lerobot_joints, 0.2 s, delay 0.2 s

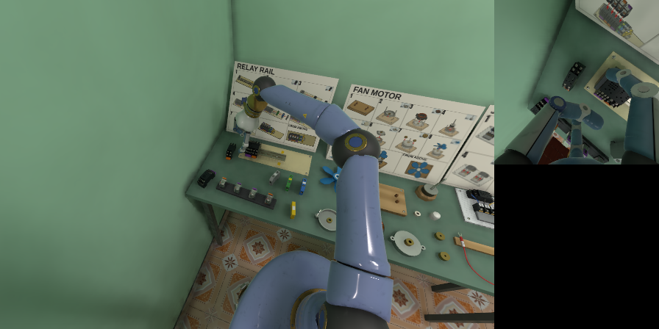R joints -4 69 71 62 131 -67 -35, 550 413 90, -4 36 -93, 4 -93 -36, 81, tips 0 28 102, 51 29 147, -51 29 147. Torso joints 470. Base. Head 20 53. Camera 10 177 686, 57 21 -80, 35 -94 0
{"j1.pos": -3.7, "j2.pos": 68.9, "j3.pos": 71.1, "j4.pos": 62.3, "j5.pos": 130.6, "j6.pos": -67.3, "j7.pos": -34.8, "grip.pos": 57, "thumb_x.pos": 0.0, "thumb_y.pos": 28.1, "thumb_z.pos": 101.9, "index_x.pos": 50.8, "index_y.pos": 28.7, "index_z.pos": 147.1, "middle_x.pos": -50.8, "middle_y.pos": 29.1, "middle_z.pos": 147.1, "t1.pos": 469.7, "forward.pos": 0.0, "left.pos": 0.0, "turn_left.pos": 0.0, "pan.pos": 20.2, "tilt.pos": 52.8}

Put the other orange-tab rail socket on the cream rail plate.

{"j1.pos": -7.6, "j2.pos": 70.1, "j3.pos": 70.8, "j4.pos": 60.9, "j5.pos": 129.8, "j6.pos": -66.0, "j7.pos": -33.5, "grip.pos": 56, "thumb_x.pos": 0.0, "thumb_y.pos": 28.1, "thumb_z.pos": 102.8, "index_x.pos": 50.9, "index_y.pos": 28.7, "index_z.pos": 147.2, "middle_x.pos": -50.9, "middle_y.pos": 29.1, "middle_z.pos": 147.2, "t1.pos": 469.8, "forward.pos": 0.0, "left.pos": 0.0, "turn_left.pos": 0.0, "pan.pos": 20.2, "tilt.pos": 52.8}
